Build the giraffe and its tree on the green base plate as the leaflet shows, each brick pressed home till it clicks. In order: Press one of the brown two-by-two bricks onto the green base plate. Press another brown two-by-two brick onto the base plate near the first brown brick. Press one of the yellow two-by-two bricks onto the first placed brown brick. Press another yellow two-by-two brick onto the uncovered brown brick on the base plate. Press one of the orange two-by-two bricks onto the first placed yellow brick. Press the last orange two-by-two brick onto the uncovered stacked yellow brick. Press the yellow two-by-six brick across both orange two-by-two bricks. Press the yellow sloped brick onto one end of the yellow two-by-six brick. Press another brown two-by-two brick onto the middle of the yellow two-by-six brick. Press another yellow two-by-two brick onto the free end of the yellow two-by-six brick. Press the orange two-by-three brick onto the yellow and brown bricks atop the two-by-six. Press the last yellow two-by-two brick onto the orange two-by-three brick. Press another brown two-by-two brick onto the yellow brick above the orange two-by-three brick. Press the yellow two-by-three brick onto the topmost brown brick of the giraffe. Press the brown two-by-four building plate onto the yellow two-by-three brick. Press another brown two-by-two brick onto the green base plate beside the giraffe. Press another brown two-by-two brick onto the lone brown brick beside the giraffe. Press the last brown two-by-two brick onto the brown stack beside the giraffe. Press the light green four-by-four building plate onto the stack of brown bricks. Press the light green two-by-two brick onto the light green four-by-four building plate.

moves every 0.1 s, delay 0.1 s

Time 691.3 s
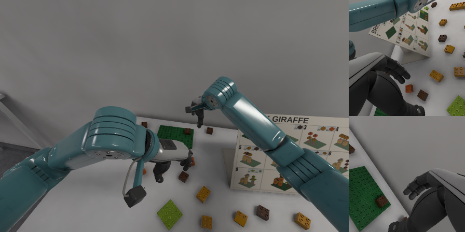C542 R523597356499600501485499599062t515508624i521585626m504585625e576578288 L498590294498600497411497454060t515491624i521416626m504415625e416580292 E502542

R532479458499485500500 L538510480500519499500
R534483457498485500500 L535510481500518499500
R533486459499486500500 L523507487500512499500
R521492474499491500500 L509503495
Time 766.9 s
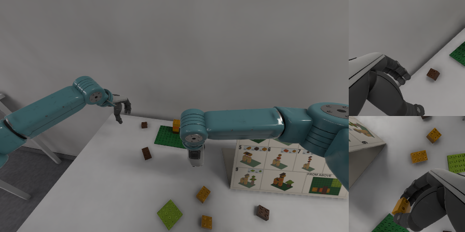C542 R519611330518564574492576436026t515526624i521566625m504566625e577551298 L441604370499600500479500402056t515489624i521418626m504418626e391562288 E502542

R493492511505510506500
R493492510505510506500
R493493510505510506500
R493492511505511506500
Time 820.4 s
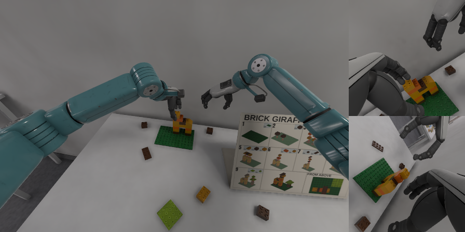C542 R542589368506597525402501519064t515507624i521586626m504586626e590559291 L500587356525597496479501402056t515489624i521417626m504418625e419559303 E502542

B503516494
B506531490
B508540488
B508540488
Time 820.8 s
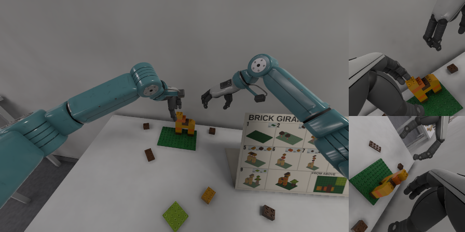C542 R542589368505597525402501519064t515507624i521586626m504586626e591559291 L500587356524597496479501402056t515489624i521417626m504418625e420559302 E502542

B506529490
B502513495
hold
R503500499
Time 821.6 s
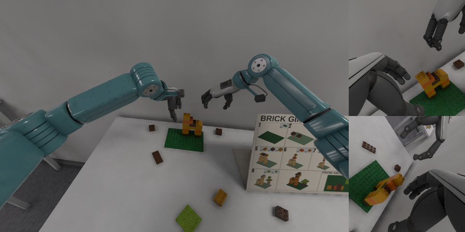C542 R542589368506597525402501519064t515507624i521586626m504586626e590559291 L500587356525597496479501402056t515489624i521417626m504418625e419559303 E502542

R500499500
Re501502501 L500499500e500501501
R500499500e502505502 Le500504503
Re503508503 Le500507505
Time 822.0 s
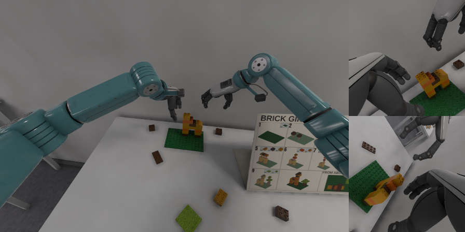C542 R542589367506597525402501519064t515507624i521586626m504586626e590559291 L500586356525597496479501402056t515489624i521417626m504418625e419558303 E502542

Re503509504 Le500508505
R500500500e502508504 L500500500e500507505
R500501500e502505502 L500501500e500504503
L500500500
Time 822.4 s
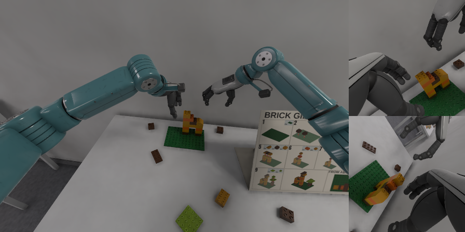C542 R542583365506597525402501519064t515507624i521586626m504586626e591557290 L500581354525597496479501402056t515489624i521417626m504418625e419556303 E502542

hold
R499500500
hold
hold
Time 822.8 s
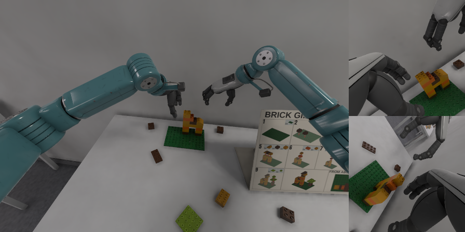C542 R542583365506597525402501519064t515507624i521586626m504586626e591557290 L500581354525597496479501402056t515489624i521417626m504418625e418556303 E502542

R500502498495506500500t500501500i500499500m500499500 L495507496499496501500t500498500i500501499m500501500
R500503497490512499500 L490514491499493502500t500496500
R499504497488515499500 L486521488498490504500t501492500i500504500m500502500
R499503497489516499500 L484525487498488505500t500499500i500501500m500501500
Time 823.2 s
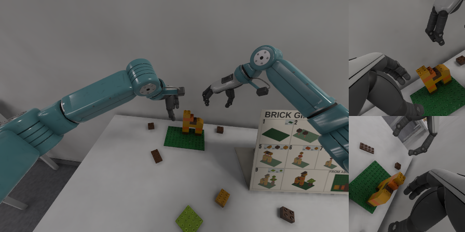C542 R542584364508598515404504529063t515508624i521586626m504586626e590557291 L497585352523597497486500401053t515487624i521419625m504418625e417557302 E502542

R499503497490516499500 L485527487498487505500t500502500
R499503496490516498500 L486527486498488504500
R499503497490516498500 L486528487499488505500
R499503497490516499500 L485528488499488505500
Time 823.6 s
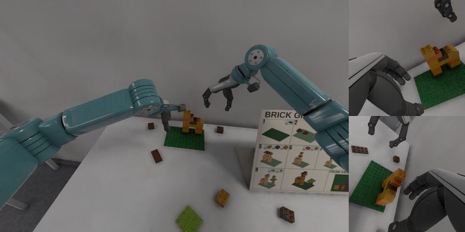C542 R542585362511599500413510547063t515508624i521586626m504586626e588555292 L491595347518598497502497400052t515486624i521420625m504419625e415562300 E502542

R499503497491516499500 L486528488499488505500
R499503498491516498500 L487529488499487505500e501511496
R499503498492516498500 L488530489499487506500
R499503498493517498500 L488529490499488506500
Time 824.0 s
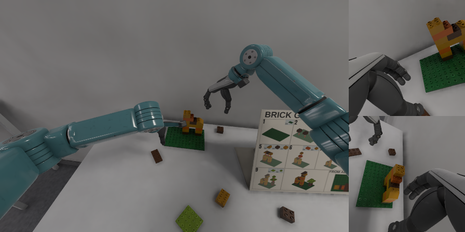C542 R541587360511598482428521566063t515508624i521586626m504586626e586554294 L484608341510599499523497403052t515487624i521419625m504419625e414568298 E502542

R500503498493517497500 L488530489499488506500
R500503499493517497500 L489529489500488505500
R499504499494517498500 L491525491500490504500
R499504499494517498500 L494518494500493504500
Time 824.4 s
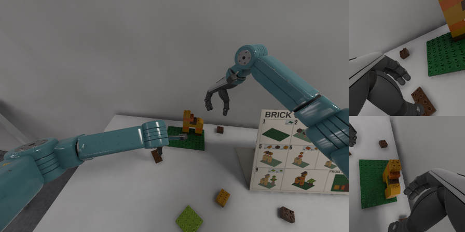C542 R541588359508595469448531580063t515508624i521586626m504586626e584553295 L479620337503600500539499408052t515487624i521419625m504419625e417574296 E502542

R500504499495517497500 L497510497
R500504500495518497500 L499504499500499501500
R500504500496518497500
R500505500496518497500
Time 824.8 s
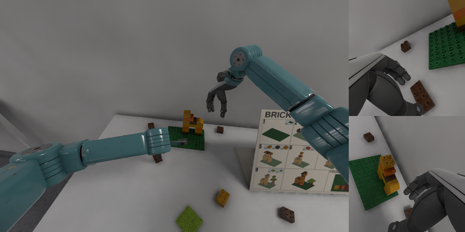C542 R541589358502592460471539587063t515508624i521586626m504586626e581553296 L478624336500600500544500410052t515487624i521419625m504419625e418577294 E502542

R501506500497518496500
R501506500497518496500e497498501
R501506501498517497500e497498502
R501506501498518497500e496499501
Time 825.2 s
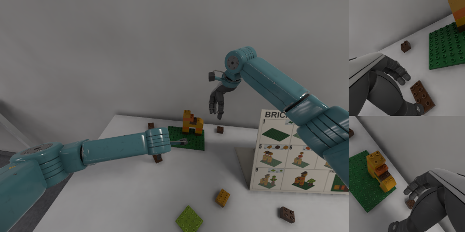C542 R541592358496590456497544590062t515508624i521586626m504586626e580553296 L478624336500600500544500410052t515487624i521419625m504419625e418577294 E502542

R501507501499518496500
R501507502500518496500
R502508502500518496500 L500500500
R503508502500517497500
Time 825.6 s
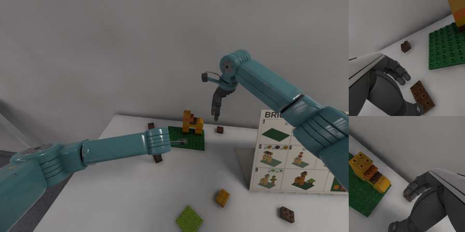C542 R541595359489590457523544587062t515508624i521586626m504586626e578553297 L478624336500600500544500410052t515487624i521419625m504419625e418577295 E502542

R502505501500510498500
hold
hold
hold
R501503502501507498500
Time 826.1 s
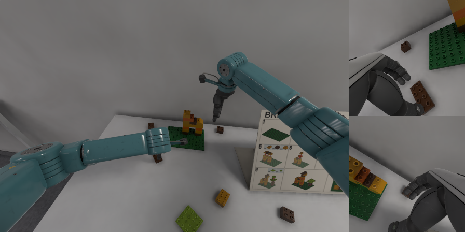C542 R542597360486590458534544583062t515508624i521586626m504586626e577554297 L478624336500600500544500410052t515487624i521419625m504419625e418577295 E502542

R502507503502515497500
R503509503502518496500
R504509503502518496500
R504510503503518496500
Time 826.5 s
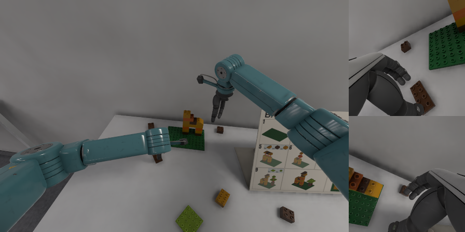C542 R542599361483591463549541577062t515508624i521586626m504586626e575555297 L478624336500600500544500410052t515487624i521419625m504419625e418577295 E502542

R504510503504518496500
R504510503504517495500
R505509503505517495500
R505509504505517496500
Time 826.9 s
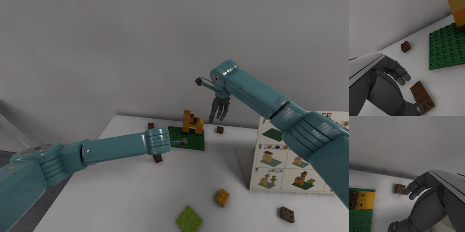C542 R544602362480594471568535565062t515508624i521586626m504586626e573557297 L478624336500600500544500410052t515487624i521419625m504419625e418577295 E502542

R505510504506517496500
R506510504506517496500
R506509504507517496500e497503500
R507509504507517495500
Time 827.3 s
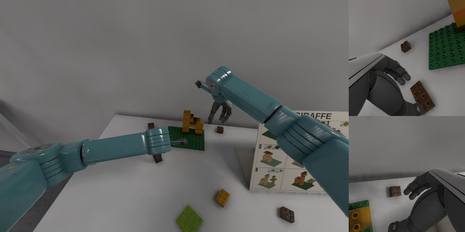C542 R546607365480597485586524546062t515508624i521586626m504586626e571560297 L478624336500600500544500410052t515487624i521419625m504419625e418577295 E502542

R507509504508516495500
R506509504508516496500
R506509503509516496500
R506509504509516496500
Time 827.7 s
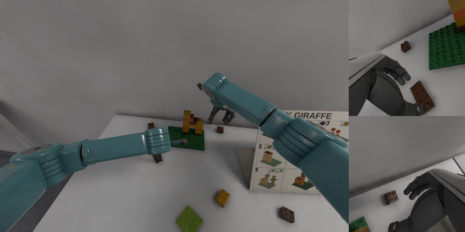C542 R549611367485599501596514525062t515508624i521586626m504586626e569561297 L478624336500600500544500410052t515487624i521419625m504419625e418577295 E502542

R507508504510515496500
R507508504511515496500
R507508503511515495500
R507507504511515495500
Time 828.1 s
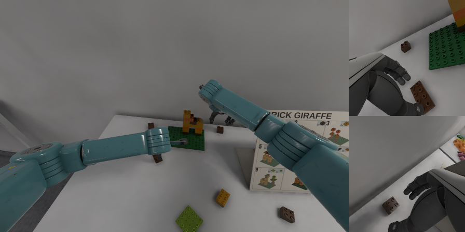C542 R552614369493598517600506504062t515508624i521586626m504586626e567564296 L478624336500600500544500410052t515487624i521419625m504419625e418577295 E502542

R507506504512514496500
R506506503512514496500
R507505502512513496500
R505503502509510497500
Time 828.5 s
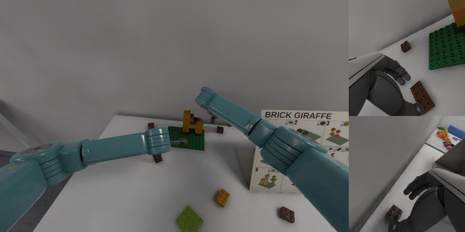C542 R556617371505594534599501483062t515508624i521586626m504586626e563567296 L478624336500600500544500410052t515487624i521419625m504419625e418577295 E502542

R503502501506506498500
R501501501503503499500
hold
hold
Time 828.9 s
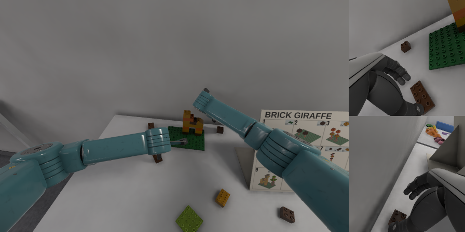C542 R557618372512590542596500474062t515508624i521586626m504586626e561568295 L478624336500600500544500410052t515487624i521419625m504419625e418577295 E502542

hold
R501518500t500505500i500495500m500494500
R501534501t500511500i500489500m500489500
R500533501t500512500i500489500m500488500
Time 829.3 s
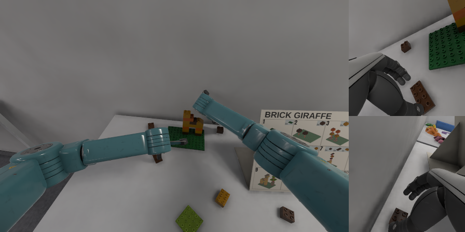C542 R558620372512590542596500473061t515509624i521584626m504584626e560569295 L478624336500600500544500410052t515487624i521419625m504419625e418577295 E502542

R500520501t500511500i500488500m500487500
R500510500t500510500i500487500m500487500
Rt500510500i500487500m500488500
Rt500510500i500494500m500494500
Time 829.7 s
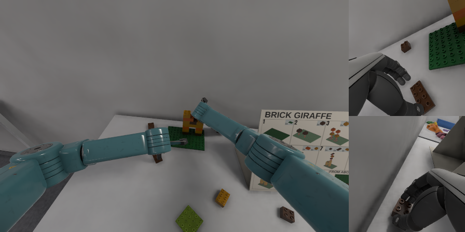C542 R558630373512590542596500473029t515523625i521567626m504567626e554571294 L478624336500600500544500410052t515487624i521419625m504419625e418577295 E502542

Rt500506498i500496498m500498498
Rt501519494i499489496m501494497
Rt503530489i499481493m501490495
Rt502528490i499482494
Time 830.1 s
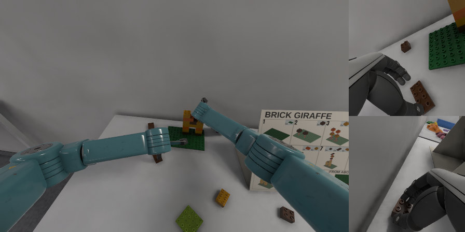C542 R558630372512590542596500473027t515524624i521566625m504566626e554571294 L478624336500600500544500410052t515487624i521419625m504419625e418577294 E502542

Rt502522493i499485495m500492497
hold
hold
Ri500485495
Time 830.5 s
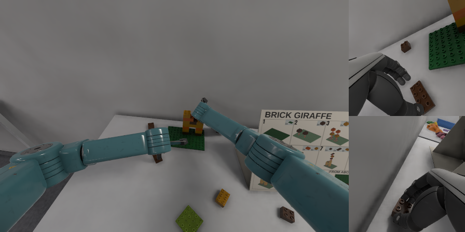C542 R558630372512590542596500473026t516525624i520566625m504566625e554571294 L478624336500600500544500410052t515487624i521419625m504419625e418577295 E502542

hold
hold
Lt500501500i500498500m500501500
Lt500506501i499492502m500510497
Lt500515501i497486501m501529480
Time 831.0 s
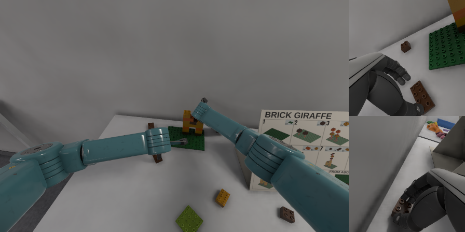C542 R558630372512590542596500473026t516525624i521566625m504566625e554571294 L478624336500600500544500410052t515487624i521419625m504419625e418577295 E502542

Lt500521499i495480498m502534461
Lt501519498i496484497m502524457
Lt500511498m501509471
Lt500505499i499496499m501501488
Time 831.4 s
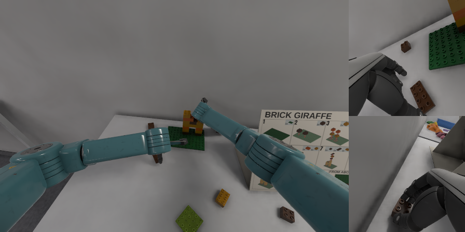C542 R558630372512590542596500473026t516525624i521565625m504566625e554571294 L478624336500600500544500410066t515507624i516398625m506455588e418577295 E502542

Lm500500495
hold
hold
hold
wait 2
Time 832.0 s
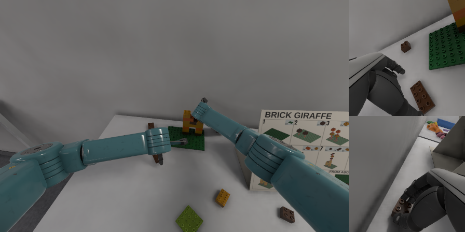C542 R558630372512590542596500473026t516525624i521565625m504566625e554571294 L478624336500600500544500410072t515512623i515394624m506456574e418577295 E502542

R500495500 Lt500493502i500509502
R500490500 Lt500487502i500514502
R500483500e513494503 Lt500485500i500516496
R500479500500499500500e515492504 Lt500489498i500512492
R499479500500495500500 Lt500492493i500508490
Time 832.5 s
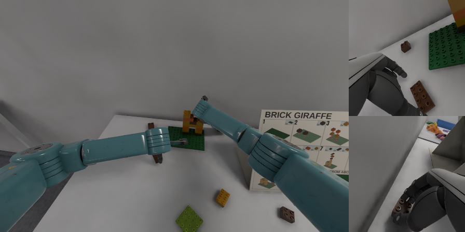C542 R558626372512590542596500473026t516525624i521565625m504566625e557570295 L478624336500600500544500410053t515500625i515409625m506456574e418577295 E502542

R497481500500489500500 Lt500493490i500504492
R496480499500485500500 Lt500497494i500504493
R495478499500482500500 Lt500496492
R493476500500481500500 Lt500497499i500502500
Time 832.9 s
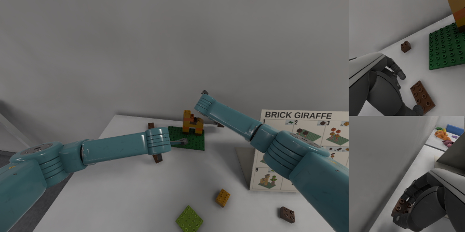C542 R557619372507590543599500484026t516525624i521565625m504566625e567569294 L478624336500600500544500410039t516491617i516418614m506456574e418577295 E502542

R492476500500481500500 Lt500493498i500505500m500500498
R491477499500482500500t501523493 Lt500499497i499500500m500501500
R491478499499482500500
R489478499499481500500 Lm500500501
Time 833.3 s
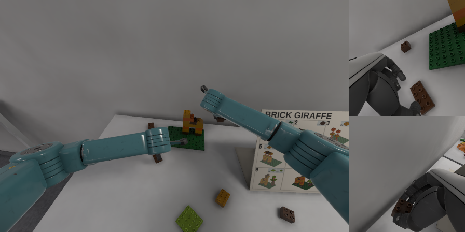C542 R553608372494590544599499514026t516525624i521566625m504566625e578567293 L478624336500600500544500410031t516485613i515422612m506456573e418577295 E502542

R488478500500481501500e517488498
R486479500500481501500e515488498 Li500499500
R485481499500481500500e512490499
R484482499500481500500e510492499
